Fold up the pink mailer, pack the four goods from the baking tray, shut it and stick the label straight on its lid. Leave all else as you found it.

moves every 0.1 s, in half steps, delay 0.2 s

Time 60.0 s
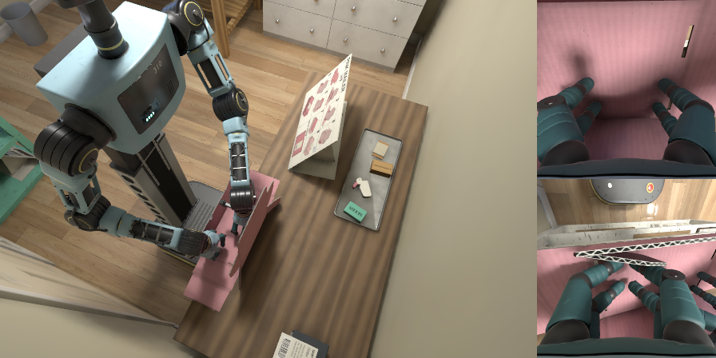C563 R454774325516596524538472588006t518489631i519511632m481510631r481490631e372710331 L479777346501600499541500591079t518547631i519452631m481456631r481545631e469699419

R472502368522502482500e495486448
R467496356518500491500
R481492352513498500500i500500499
R517488350503500499500
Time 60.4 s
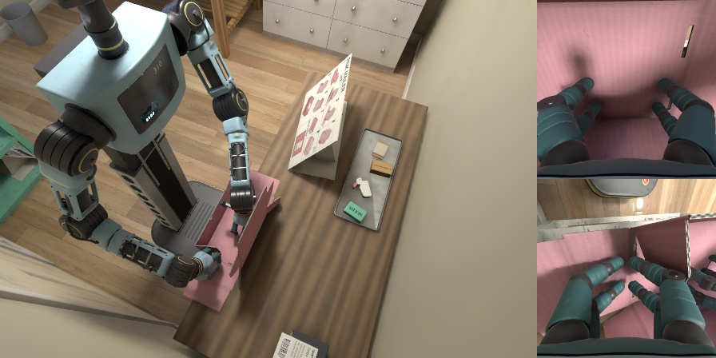C563 R451775308525591534536459584006t518489631i519511632m481510631r481490631e372708325 L479777346501600499541500591079t518547631i519452631m481456631r481545631e469699419

R559488357497506491500
R603490377491510482500
R633494401489512480500
R655500433489512482500
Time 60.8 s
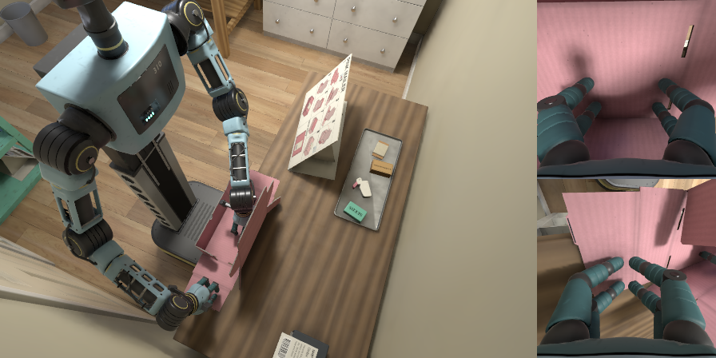C563 R454773285528589537535455582006t518489631i519511631m481510631r481490631e379706312 L479777346501600499541500591079t518547631i519452631m481456631r481545631e469699419

R653504466490510484500
R623508509492506491500
R580510546497500501500
R525510568502494513500
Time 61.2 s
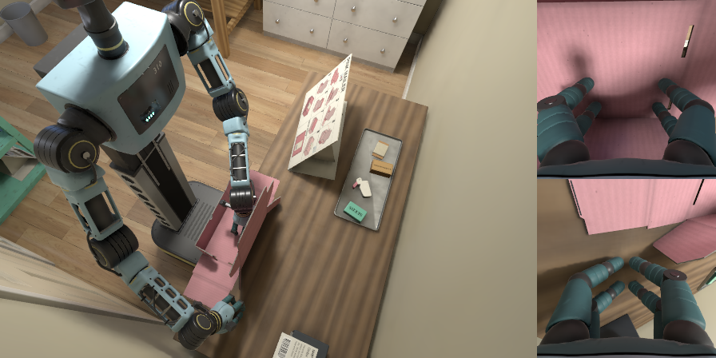C563 R474773274537587532536455582006t518489631i519511631m481510631r481490631e400703305 L479777346501600499541500591079t518547631i519452631m481456631r481545631e469699419

R478510577507488523500
R431508575511484531500e462520520
R400506572513484531500
R391504569511488524500
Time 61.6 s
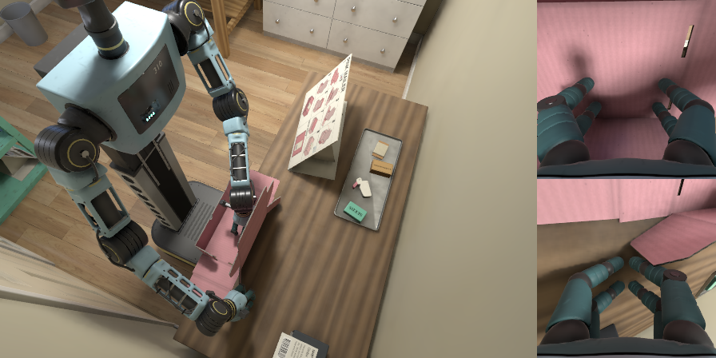C563 R480775283531589534536456582006t518489631i519511631m481510631r481490631e405703307 L479777346501600499541500591079t518547631i519452631m481456631r481545631e469699419

R400504572
R423504579503498503500
R451504585499500497500i500500501
R482502593489502495500
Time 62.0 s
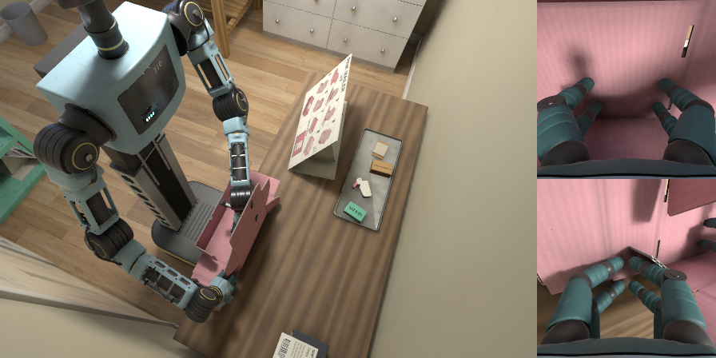C563 R464775295518590539536457583006t518489631i519511631m481510631r481490631e393707311 L479777346501600499541500591079t518547631i519452631m481456631r481545631e469699419

R506502588485504495500i500500501
R514500563487504496500
hold
Rm500501501
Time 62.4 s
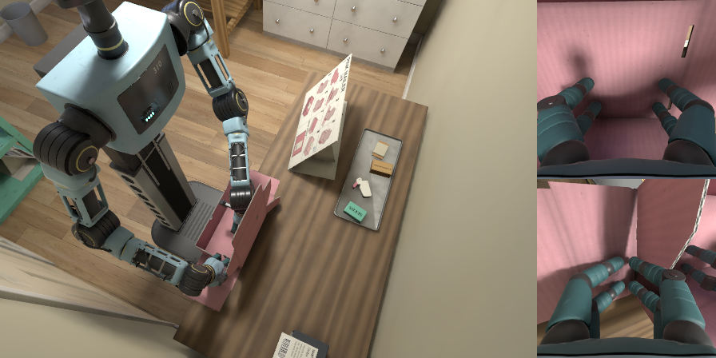C563 R460775308521592534536461584005t518489631i519510631m481510631r481490631e382709319 L479777346501600499541500591079t518547631i519452631m481456631r481545631e469699419

hold
hold
R520502523490502499500i500500499m500501500
R539502543482502498500e513510533
R552502554479504500500
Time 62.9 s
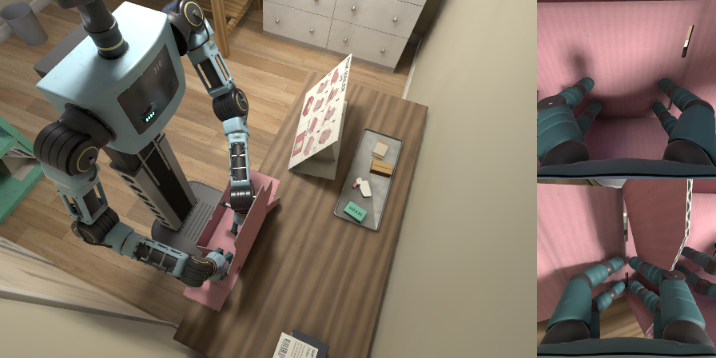C563 R461775311522592532537462585006t518489631i519511632m481510631r481490631e380710322 L479777346501600499541500591079t518547631i519452631m481456631r481545631e469699419

R552500548482502498500
R537500530487502500500
R521500515
hold
